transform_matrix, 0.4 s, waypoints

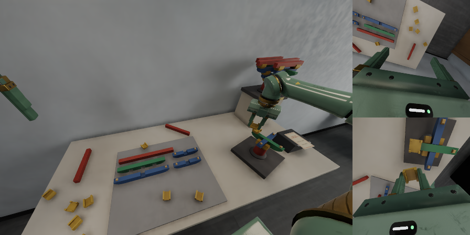R 388 -554 216, -1 1 -100, -87 -48 0, 31. L 471 249 440, 0 0 -100, 0 100 0, 110. Base. Head -23 38. Camera 141 -34 599, 73 -31 -62, -39 -92 0
right matrix: 0.485 -0.875 -0.011 0.388 -0.875 -0.485 0.011 -0.554 -0.015 0.004 -1.000 0.216; gripper: 0.031
left matrix: -1.000 -0.002 -0.003 0.471 -0.002 1.000 -0.001 0.249 0.003 -0.001 -1.000 0.440; gripper: 0.110
base: 0.000 0.000 0.000
head: -0.400 0.662

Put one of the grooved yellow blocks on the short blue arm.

right matrix: 0.260 -0.966 -0.007 0.351 -0.965 -0.260 0.008 -0.642 -0.010 0.005 -1.000 0.209; gripper: 0.000
